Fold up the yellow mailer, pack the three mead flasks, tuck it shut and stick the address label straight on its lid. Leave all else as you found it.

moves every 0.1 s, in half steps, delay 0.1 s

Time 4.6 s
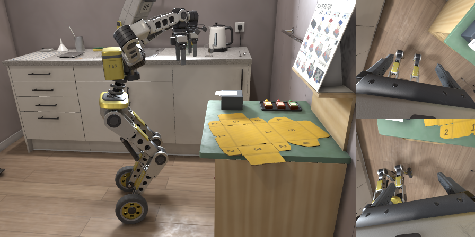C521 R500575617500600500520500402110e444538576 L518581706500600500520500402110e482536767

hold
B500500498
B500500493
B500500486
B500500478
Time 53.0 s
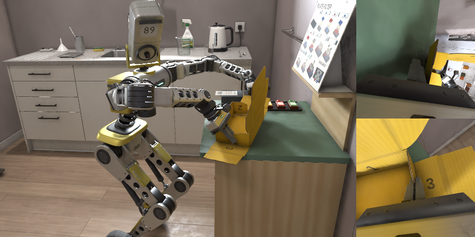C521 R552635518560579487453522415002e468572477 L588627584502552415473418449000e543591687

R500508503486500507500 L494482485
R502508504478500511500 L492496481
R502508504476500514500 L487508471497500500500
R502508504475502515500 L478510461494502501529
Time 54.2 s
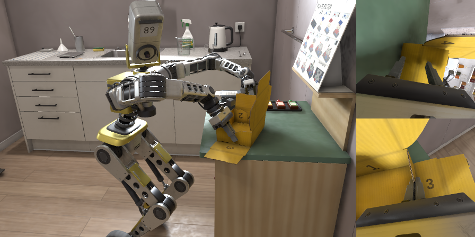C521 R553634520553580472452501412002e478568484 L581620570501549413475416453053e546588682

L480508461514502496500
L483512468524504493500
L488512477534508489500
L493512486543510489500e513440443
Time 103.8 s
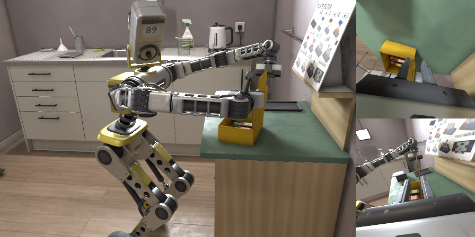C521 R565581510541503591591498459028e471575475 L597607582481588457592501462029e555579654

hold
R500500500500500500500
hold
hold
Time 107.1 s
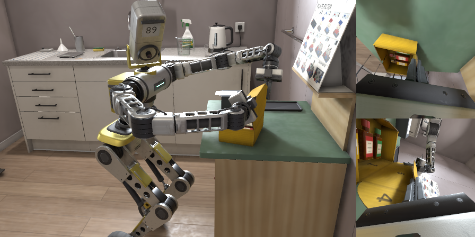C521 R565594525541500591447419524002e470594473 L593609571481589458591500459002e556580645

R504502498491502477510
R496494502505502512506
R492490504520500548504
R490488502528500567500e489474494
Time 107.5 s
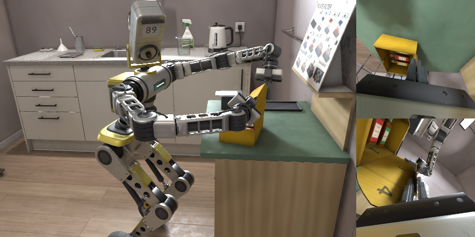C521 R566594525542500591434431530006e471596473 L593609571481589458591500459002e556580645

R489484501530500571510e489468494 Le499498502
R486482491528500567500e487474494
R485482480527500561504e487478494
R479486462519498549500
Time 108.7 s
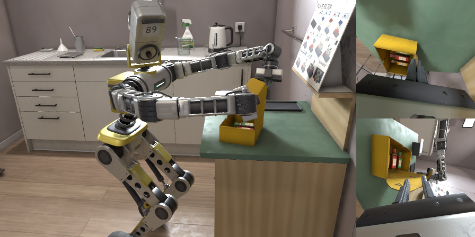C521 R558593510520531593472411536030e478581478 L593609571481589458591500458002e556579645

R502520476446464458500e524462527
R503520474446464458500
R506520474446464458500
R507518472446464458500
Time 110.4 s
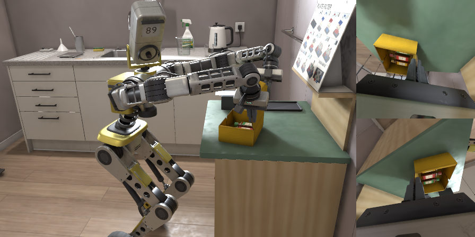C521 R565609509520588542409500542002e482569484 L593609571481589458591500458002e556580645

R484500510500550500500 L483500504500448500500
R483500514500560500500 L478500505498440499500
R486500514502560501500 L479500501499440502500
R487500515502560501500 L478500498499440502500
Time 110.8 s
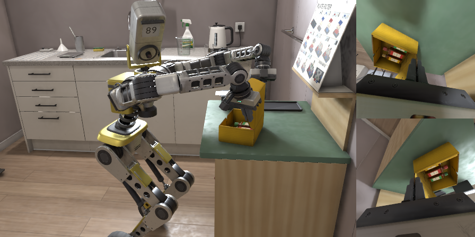C521 R562609511534588532430501571002e474566480 L590609572498588453600499494002e555579656

R489500517502562501500 L478500495500440500500
R490500518500562503500e485454516 L479500494500440500500
R492500519500560503500e496448527 L480500489500440500500
R495502522500560503500 L482500488500440500500
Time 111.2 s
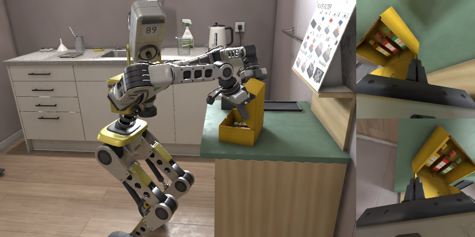C521 R560609515545588514469500595002e468559480 L585609571519588457592500539002e553576662

R498502522500562503500 L483500486500440500500e496466476
R501502521500562503500 L486500483500440500500
R502502520500560503500 L487500481500440500500
R505502519500560503500e538468554 L488500480500440500500
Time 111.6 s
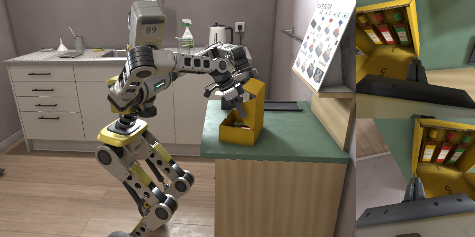C521 R559609520547588493515500599002e470548489 L582609569536588469565500576002e552569658

R506502518498556499500e538480549 L490502481500444497500
R495512512492536481500e515490523 L486510491491466480500
R485520509483514460500e493498499 L482518503482488459500
R479526506478502454500e500512487 L481524508479498449500
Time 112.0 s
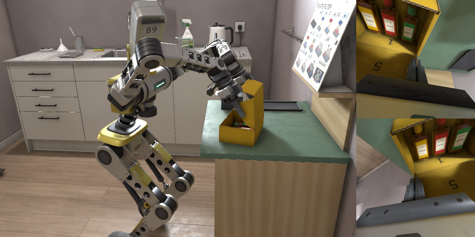C521 R559610523552581473546499589002e475542498 L579611566554581478537501593002e552564649

R483528504477502453500e518518494 L484528507479500449500
R486530504477502453500 L486530507479500449500
R489528504477500455513 L488528505480500452500
R493516499485498475500 L493518502487500471500
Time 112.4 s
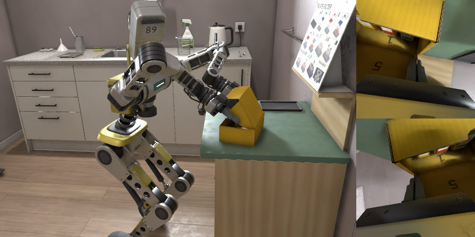C521 R555616525578550462545497589005e478546496 L575616568579550466538502592002e552568653

R497504497492496494513e505512494 L497506500495500491500
R498500496
R496500499500498503500
R475496508502498510500
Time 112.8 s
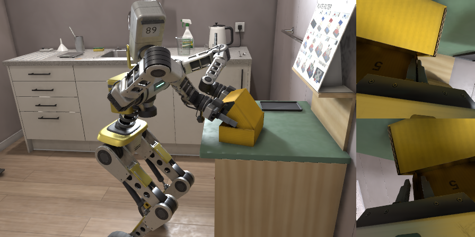C521 R554618524582542461543499590028e482549496 L574618568583542464538503592002e554571651

R449492518504498517500
R440490523508500519500e466472498
R442490517509498520500e454470493
R450484485511484527500e403480457
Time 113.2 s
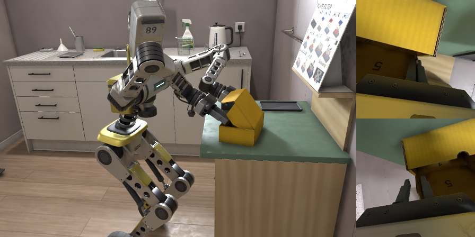C521 R544616528577553464542500591028e476546495 L574618568583542464538503592002e554571651

R460478454517472532505e354506419
R477468458514462530500e367522429
R501458483503452525500e419524460
R515450497493448525510e469532469
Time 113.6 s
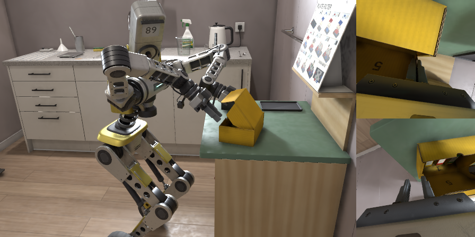C521 R537610521569571487520498598028e451546484 L574618568583542464538503592002e554571651

R520448504488444524500e502536476
R521448506485440524510e522520489
R522446511484438523500
R523448519485436521500
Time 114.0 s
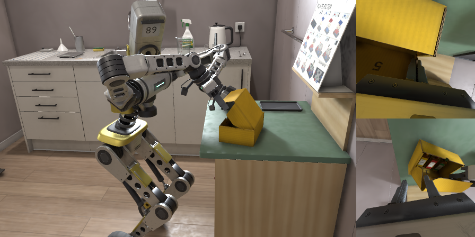C521 R541600522558581505484505599043e449551479 L574618568583542464538503592002e554571651

R531460538488436521500
R540476556489436520500
R546492576492436516500
R550504587497438513503
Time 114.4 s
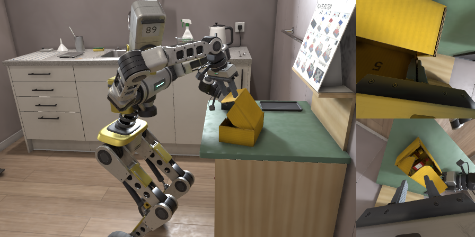C521 R549591532534591522434506575043e464550484 L574618568583542464538502592002e554571651

R551512589498442512500
R545516578497452510500e587514571
R528526551498472506500e550510546
R512530523500490500500
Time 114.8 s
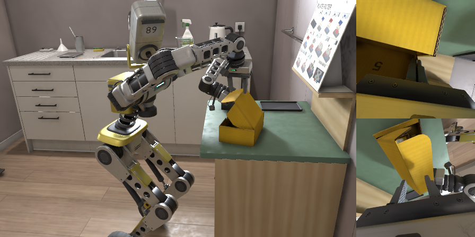C521 R559593550514594531410500543046e486553498 L574618568583542464538502592002e554571651

R505520504
hold
hold
hold
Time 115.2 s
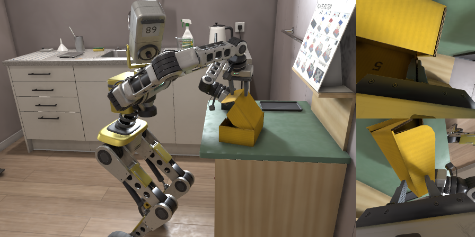C521 R560597551514594531409500542046e489554500 L574618568583542464538503592002e554571651

hold
hold
R503502497
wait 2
L500500500500500500513
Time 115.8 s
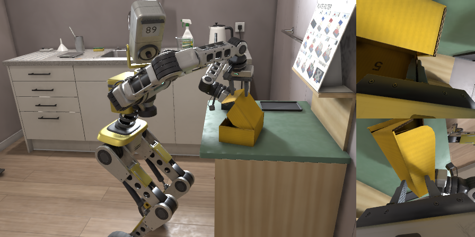C521 R560597551514594531409500542046e489554500 L574618568583542464538503592002e554571651

R500500500 L502500504500502500500
L503500505503506500522
L503500505
L496500505
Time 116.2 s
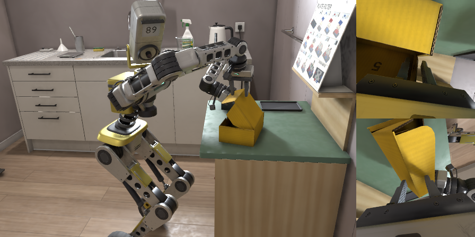C521 R560597551514594531409500542046e489554500 L575618569583543463540501591029e554571653

L474496513505500507500
L453492523509502515500
L443490528509502518500e488472518
L448490532506502521488e483472527
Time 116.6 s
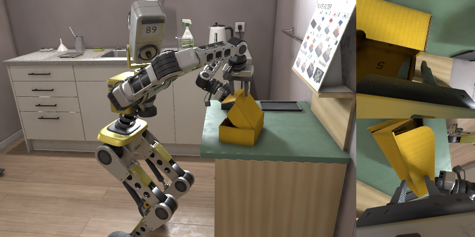C521 R560597551514594531409500542046e489554500 L568617573579550464541500591029e553569655

L480490546492504535500e468492590
L517492558479506550494e452524644
R500502503 L548496536480510559500
R499506502 L568500502486516561500
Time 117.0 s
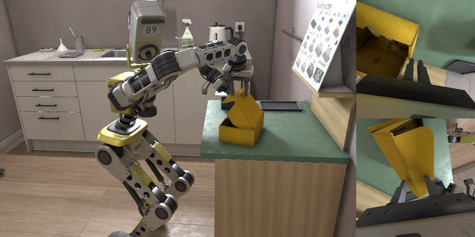C521 R560597551514594531409500542046e489554500 L567615583559568457542519589011e546568674

R496510499 L575502478493520559500
R493512502 L572502471497522554500
R492512504 L567502469498520547495
R493512502 L560502471499518543500
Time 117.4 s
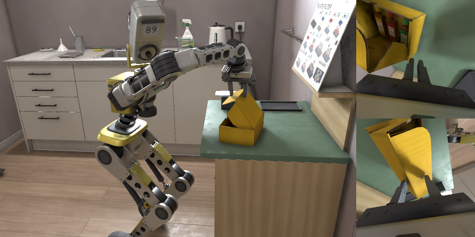C521 R559598551515594531409501542047e489554499 L583615578519583448541541581001e547573676

R493512502 L554502475498516540500
R493512502 L547502468498514537495
R493514502 L533508450497514532500
R493514502 L520512431498512527500
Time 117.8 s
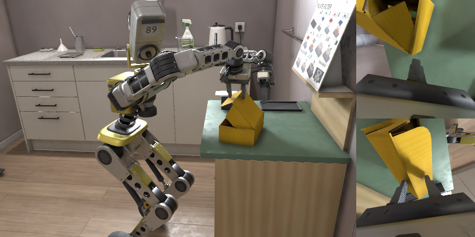C521 R558600552515594531409501542047e488555498 L593615571487584447537553576000e554577658

R492516504500500500500 L498518418500506516500
R492518504498500499500 L474522409501500506500
R492516504497500495500 L464524406
R492516504496500492500 L462526407
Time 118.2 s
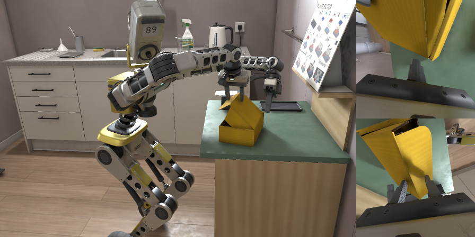C521 R556603553516594530409502542047e487555497 L590620552475582448534557574000e556581636

R492516504496500489500 L466530425
R493514502496500489500 L469534449
R496510502493500489500 L478526474
R499506502495500488497 L488510493
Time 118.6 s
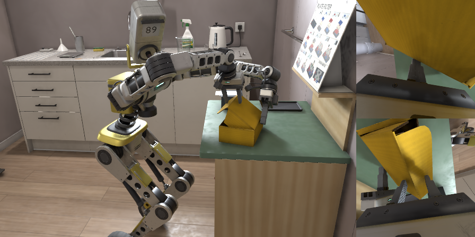C521 R555606553524593527410512542046e484554495 L582626538476582448534557575000e555584626

R500504500494500485500 L496500502
R501504498493500484497
R504504498491500482500
R504504498491500482497
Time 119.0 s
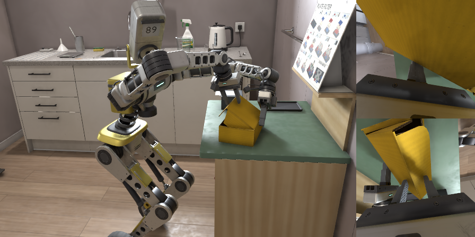C521 R555607553535591522412524541041e482552494 L581627537476582448534557575000e555584627

R504504498492500481500e485482503
R504504498492500481497
R504504498491500482500
R504504498491500482497
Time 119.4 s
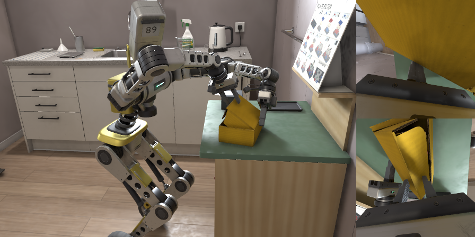C521 R555607553546587517416537539035e478548494 L581627538476582448534557575000e555584627

R504504498491500480500
R504504498491500480497
R503506500493500484500
R500508500496500489500
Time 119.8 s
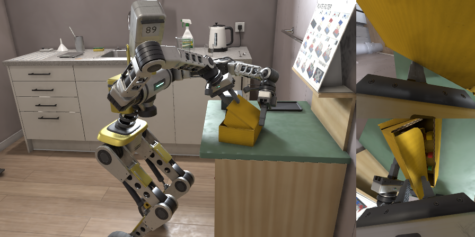C521 R556608553560580510423553535030e476545496 L581627538476582448534557575000e555584627

hold
R500504500498500499500
hold
R501504498500500500503
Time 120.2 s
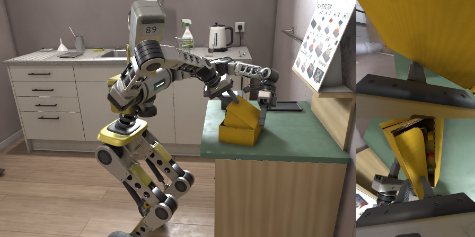C521 R556609553563577509425557534030e475544496 L581627538476582448534557575000e555584627

hold
hold
R500510500495502493497
R496518502491502485500
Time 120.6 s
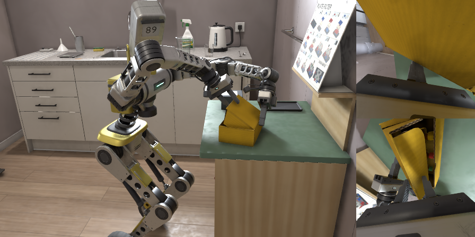C521 R556609553564577509426558534033e475544496 L581627538476582448534557575000e555584627

R493524502492500481500e504492514
R493526502492500481500
R494524501493500486500
R496522502495500491500
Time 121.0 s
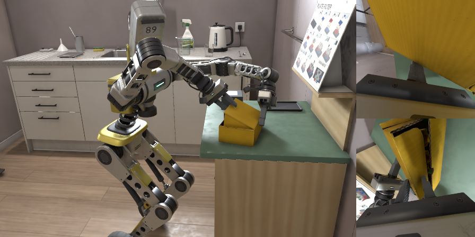C521 R554613554573568504434569530031e476543499 L581627538476582448534557575000e555584627

R497514500502502507500 L502496501
R497508500511502527504 L507490504
R497500500518500538500 L510486503
R496498502518500541508 L510486503
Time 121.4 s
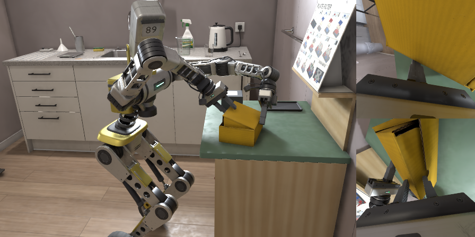C521 R553616554566575507428561533036e477543499 L582625538476582448534557575000e555584627

R493500505518500541500 L510488503
R489502507517500540506 L511488506500500500510
R486514507515500533500 L511490515499502494507
R486528507511500522500 L513490526499502486500
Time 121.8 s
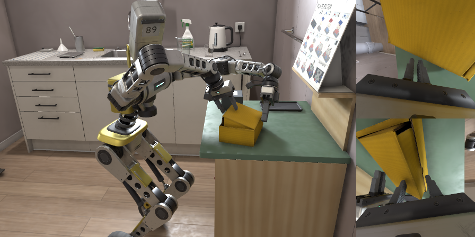C521 R551616555542589518414533540050e479548495 L584622539476582448534557574006e555583626

R488536505505500512500e511514499 L515492533498502483504
R493536502 L516492534498502483506e502482545
R496530502 L513492534498502483500
R499520502 L513490534498502483500
